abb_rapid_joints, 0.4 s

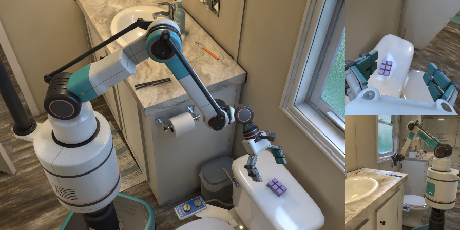R joints 69 59 152 -39 66 -117, 159 -747 446, -39 -59 -71, -83 55 0, 120. Torso joints 133. Camera -706 -687 1604, 65 25 -72, 33 -94 -3
MoveAbsJ [69.2,58.7,151.7,-39.1,65.6,-116.7], vmax, fine, tool0;
g_MoveTo 119.6;
Set_torso [132.7];

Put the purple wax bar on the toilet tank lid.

MoveAbsJ [69.5,57.6,152.5,-39.3,65.5,-116.8], vmax, fine, tool0;
